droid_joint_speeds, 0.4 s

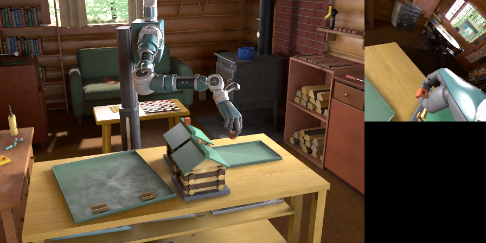R joints -7 66 11 86 37 -67 52, 452 -636 190, 0 0 -100, 57 -82 0, 17, tips 14 30 124, 24 61 125, 7 62 125, -10 42 56, -22 42 51. Torso joints 823. Base. Camera 310 -2214 810, -4 94 -34, 100 4 -2

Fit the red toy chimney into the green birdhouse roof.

[-0.63, -0.05, 0.95, -0.04, 0.08, -0.16, -0.21, 0.97, 0.000, 0.000, 0.000, 0.000, 0.000, 0.000, 0.000, 0.000, 0.000, 0.000, 0.000, 0.000, 0.000, 0.000, 0.000, 0.000, 0.000, 0.000, 0.000]
